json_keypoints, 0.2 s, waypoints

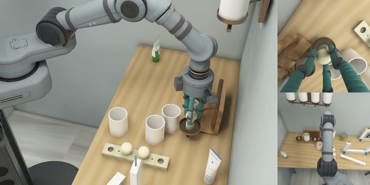R 583 -276 126, 0 0 -100, -68 -73 0, 37. Camera 120 -940 1010, 26 67 -70, 93 -37 0
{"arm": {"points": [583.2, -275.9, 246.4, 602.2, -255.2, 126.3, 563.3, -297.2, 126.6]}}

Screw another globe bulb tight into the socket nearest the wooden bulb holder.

{"arm": {"points": [583.4, -276.4, 245.9, 605.2, -251.3, 125.8, 560.0, -301.3, 126.0]}}
